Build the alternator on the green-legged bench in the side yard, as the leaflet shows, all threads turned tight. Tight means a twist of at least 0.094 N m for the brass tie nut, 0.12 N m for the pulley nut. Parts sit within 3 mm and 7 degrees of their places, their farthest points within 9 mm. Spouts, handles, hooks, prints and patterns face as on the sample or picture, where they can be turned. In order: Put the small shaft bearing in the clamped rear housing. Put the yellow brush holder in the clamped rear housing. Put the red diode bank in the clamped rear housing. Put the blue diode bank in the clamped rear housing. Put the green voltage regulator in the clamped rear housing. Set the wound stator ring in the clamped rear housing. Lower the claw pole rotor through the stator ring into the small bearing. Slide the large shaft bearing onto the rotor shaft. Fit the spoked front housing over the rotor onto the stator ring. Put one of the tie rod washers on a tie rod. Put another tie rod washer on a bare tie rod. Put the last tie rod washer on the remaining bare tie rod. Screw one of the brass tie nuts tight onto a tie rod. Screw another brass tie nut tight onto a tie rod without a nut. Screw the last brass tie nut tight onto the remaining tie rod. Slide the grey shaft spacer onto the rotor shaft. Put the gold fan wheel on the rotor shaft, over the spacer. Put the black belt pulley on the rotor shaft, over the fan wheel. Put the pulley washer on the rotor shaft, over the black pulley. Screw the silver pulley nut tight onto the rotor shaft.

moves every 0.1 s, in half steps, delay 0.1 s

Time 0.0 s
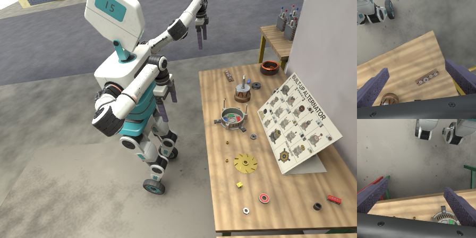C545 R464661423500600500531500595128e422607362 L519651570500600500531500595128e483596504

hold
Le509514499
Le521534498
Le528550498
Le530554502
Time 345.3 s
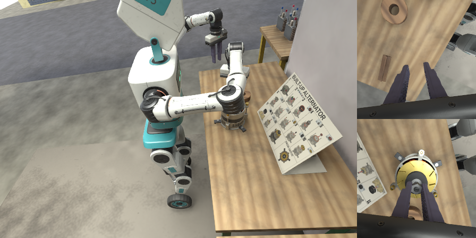C545 R546674450500600500413500549021e527614377 L536662527500600500416500446033e493619584

R500520500
R500512500
hold
hold
R501506502500544500500
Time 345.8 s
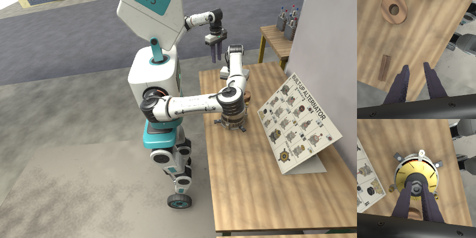C545 R546677450500600500413500549021e527615377 L535662527500600500416500446033e493619584

R501506502500590500500e497488499
R501506502500606500500
R502506499500608500500
R502506499502610499500
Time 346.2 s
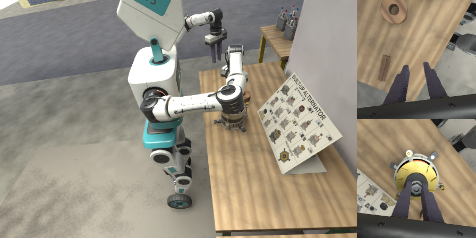C545 R546677450500600500450500587021e527613377 L535662527500600500416500446033e493620584

R502506499502610499500
R502506499500610500500e497484502
R502506499500610500500
R502506499500608500500
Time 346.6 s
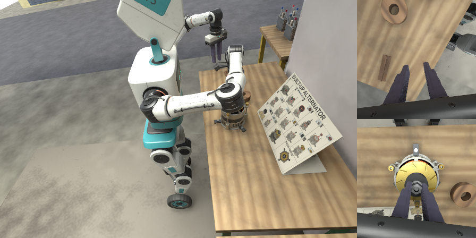C545 R546677450500600500530500596021e526610377 L535662527500600500416500446033e493619584

R502506499500608500500
R502506499500610500500
R502506499500610500500e495480503
R501506497500608500500
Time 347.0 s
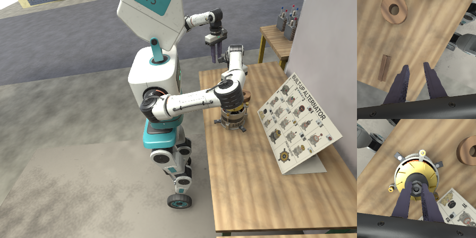C545 R546677450500600500590500544021e526608378 L535662527500600500416500446033e493619584

R501506497500608500500
R501506497500610500500
R501506497500610500500
R499506498500608500500e492476506
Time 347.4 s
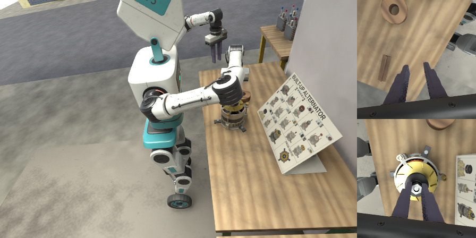C545 R546677450500600500597500474021e524603378 L535662527500600500416500446033e493619584

R499506498500608500500
R499506498500610500500
R499506498500610500500
R499506498500608500500
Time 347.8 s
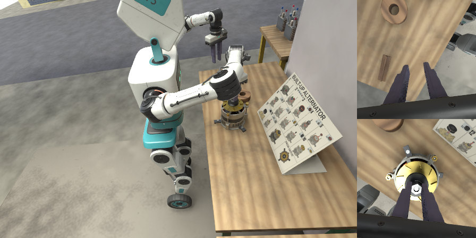C545 R547677450500600500537500407021e523598379 L535662527500600500416500446033e493620584

R500506500500608500500
R498506501500608500500e488470515
R498506501500610500500
R498506501500610500500
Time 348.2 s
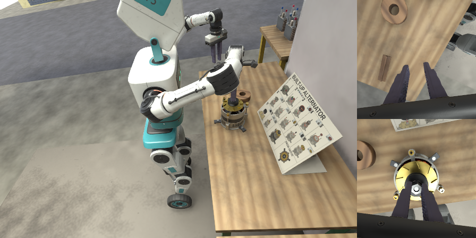C545 R547677450500600500458500409021e520593381 L536662527500600500416500446033e493619584

R498506501500608500500
R498506501500608500500
R500506500500602500500
R500506500500564500500
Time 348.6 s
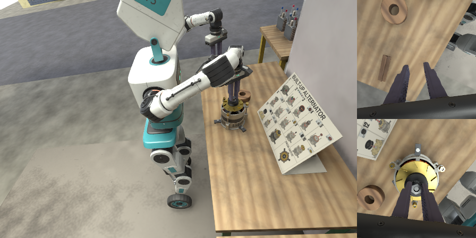C545 R546677449500600500405500469021e517587384 L535662527500600500416500446033e493619584

hold
R500504500500504500500
hold
R500506500500500500511
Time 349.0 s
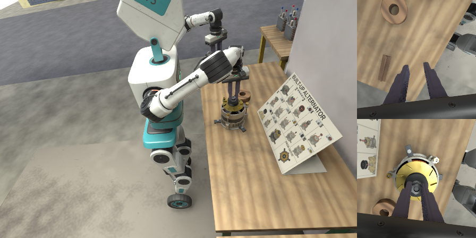C545 R546677449500600500400500497021e516585385 L535662527500600500416500446033e493619584

hold
hold
hold
R500498500500494500500
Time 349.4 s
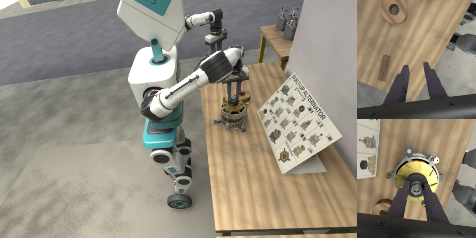C545 R546678449500600500400500497032e516585385 L536662527500600500416500446033e493619584

R500498500500456500500
R500500500500416500500
R501500502500398500500
R500500500500394500500
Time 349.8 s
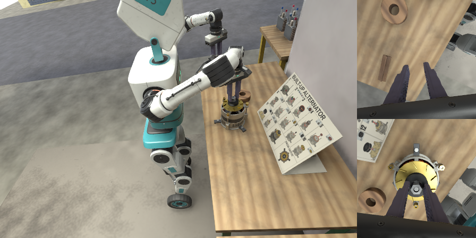C545 R546678450500600500406500465032e518588384 L536662527500600500416500446033e493619584

R500500500500394500500
R500500500500394500500
R500498500500396500500e509520492
R500500500500396500500
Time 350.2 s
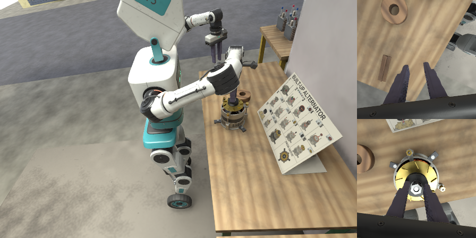C545 R546678449500600500470500404032e521594381 L536662527500600500416500446033e493619584

R500500500500394500500
R500500500500394500500
R500500500500394500500
R500500500500394500500e504516492
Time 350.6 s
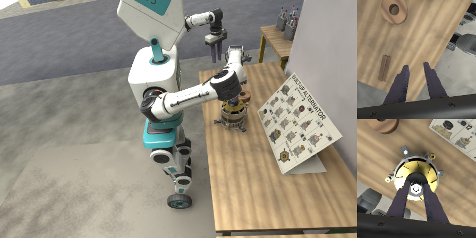C545 R546678450500600500548500412032e523599379 L536662527500600500416500446033e493619584

R500500500500396500500
R500500500500396500500
R500500500500394500500
R500500500500394500500
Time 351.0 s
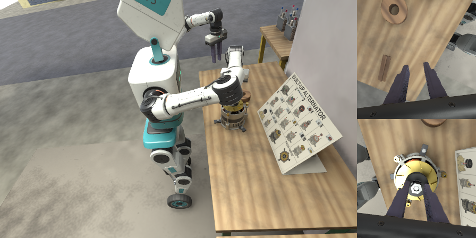C545 R546678450500600500597500474032e524603378 L536662527500600500416500446033e493619584

R500500500500394500500e504512499
R500500500500394500500
R500500500500396500500
R500500500500396500500
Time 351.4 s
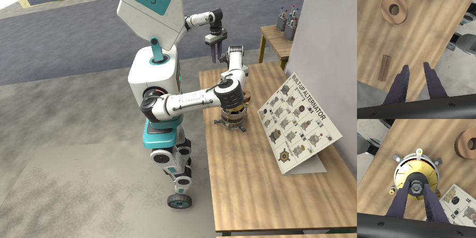C545 R546678450500600500585500552032e525607377 L536662527500600500416500446033e493619584

R500500500500394500500
R500500500500394500500
R500500500500394500500
R500500500499396498500e502506503
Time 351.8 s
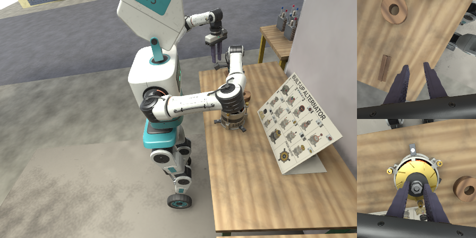C545 R546678450500600501522499598032e527611377 L536662527500600500416500446033e493619584

R500500500499396498500
R500498500500402500500
R500500500498438501500
hold
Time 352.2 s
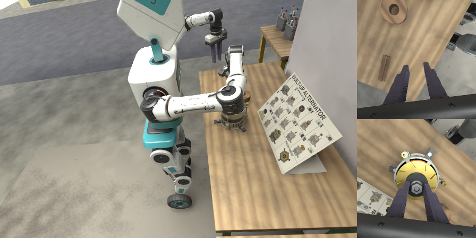C545 R546677449500600500451500587032e527614377 L536662527500600500416500446033e493619584

hold
R500500500500500500468
hold
hold
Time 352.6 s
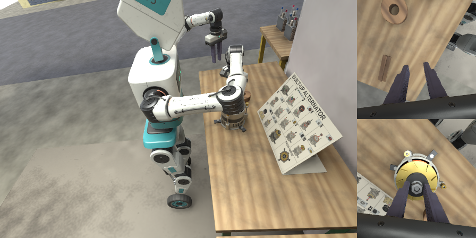C545 R546677449500600500447500585032e527614377 L536662527500600500416500446033e493619584

hold
R500500500
hold
R500500500500508500500
R500500500500544500500
